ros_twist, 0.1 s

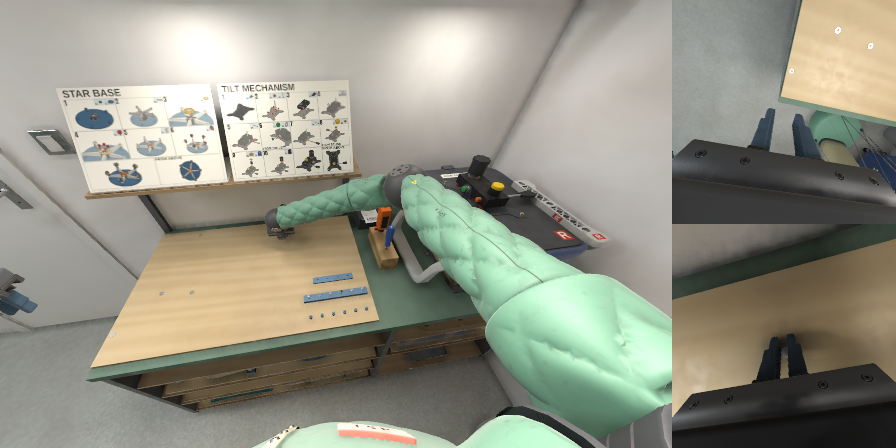R 896 166 767, 47 3 -88, 6 -100 0, 11. L 464 714 1018, 0 0 -100, 6 -100 0, 26. Base. Head -6 43. Camera 144 1 1529, 72 -8 -69, -10 -99 1

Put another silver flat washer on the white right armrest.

right_twist: {linear: {x: -0.096, y: -0.007, z: -0.001}, angular: {x: 0.01, y: 0.06, z: 0.00}}
right_gripper: {position: 0.011}
left_twist: {linear: {x: 0.000, y: 0.000, z: 0.000}, angular: {x: 0.00, y: 0.00, z: 0.00}}
left_gripper: {position: 0.026}
cmd_vel: {linear: {x: 0.000, y: 0.000}, angular: {z: 0.00}}
head: {pan: 0.00, tilt: 0.00}
